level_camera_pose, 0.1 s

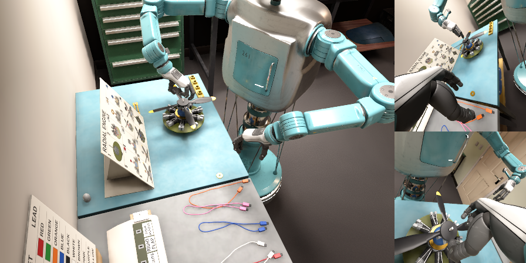R -52 802 974, 2 100 7, 88 2 -48, 39, tips 15 10 115, 15 84 116, 6 43 74. L 197 788 659, 0 100 0, 88 0 -48, 63, tips 15 -8 125, 22 -86 126, 4 -85 125. Base. Camera 962, 1 72 69, 100 -2 0
R487700494502600507588502452039t500500500i500500500m500500500 L549697415500600500588500452063t500500500i500500500m500500500 B500500500

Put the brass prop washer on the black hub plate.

R482693496502600507586502449038i500500499 Lt500501500
